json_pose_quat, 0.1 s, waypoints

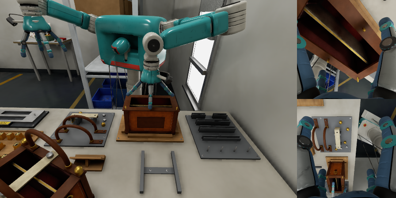R 492 -127 1161, 0 0 -100, -94 35 0, 126, tips 0 -73 123, 72 0 123, 0 72 123, -72 0 123. L 385 301 1004, 0 -1 -100, 91 42 0, 126, tips 0 73 124, 96 0 109, 0 -73 124, -93 0 112. Base. Camera 851 498 1306, -78 -34 -53, -41 91 3
{"right": {"position": [0.492, -0.127, 1.161], "rotation": [0.003, -0.571, 0.821, 0.001], "gripper": 0.126, "thumb": [0.000, -0.073, 0.123], "index": [0.072, 0.000, 0.123], "middle": [0.000, 0.072, 0.123], "ring": [-0.072, 0.000, 0.123]}, "left": {"position": [0.385, 0.301, 1.004], "rotation": [0.004, 0.539, 0.842, -0.002], "gripper": 0.126, "thumb": [0.000, 0.073, 0.124], "index": [0.096, 0.000, 0.109], "middle": [0.000, -0.073, 0.124], "ring": [-0.093, 0.000, 0.112]}, "base": [0.000, 0.000, 0.000]}

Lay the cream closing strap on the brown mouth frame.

{"right": {"position": [0.493, -0.128, 1.161]}, "left": {"position": [0.412, 0.280, 1.034], "rotation": [-0.002, 0.540, 0.841, -0.002], "thumb": [0.000, 0.072, 0.124], "middle": [0.000, -0.072, 0.124], "ring": [-0.095, 0.000, 0.110]}, "base": [0.000, 0.000, -0.001]}
